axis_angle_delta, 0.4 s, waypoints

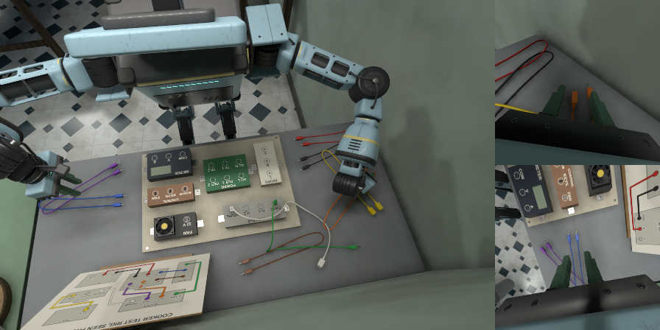R 400 -358 224, 0 18 -98, 100 0 1, 25. L 417 575 41, -39 69 -61, 87 50 0, 46. Base. Camera 719 82 932, -40 7 -91, 16 99 0

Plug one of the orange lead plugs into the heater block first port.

right position: 0.0 0.0 0.0
left position: 0.0 0.0 -0.4; rotation: -0.02 0.00 1.00 1.0; gripper: 2.5
base: 0.0 0.0 0.0
